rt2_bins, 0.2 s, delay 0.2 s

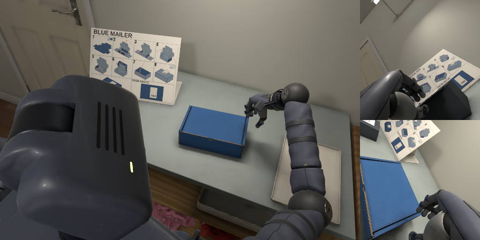R 684 -162 945, 4 4 -100, 69 73 5, 39, tips 15 19 124, 21 74 125, 4 74 125, -13 75 121, -28 76 109. L 531 407 878, 88 6 -46, -47 6 -88, 13, tips 15 -33 125, 21 -61 125, 4 -61 126, -12 -62 122, -27 -63 109. Base. Camera -59 -184 1601, 67 28 -69, 40 -92 1

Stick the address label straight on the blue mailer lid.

0 128 128 128 128 128 128 150 128 128 128 128 128 128 128 128 128 128 128 128 128 128 128 129 128 128 128 128 128 255 128 126 128 128 130 128 128 131 128 128 130 128 128 130 128 128 128 128
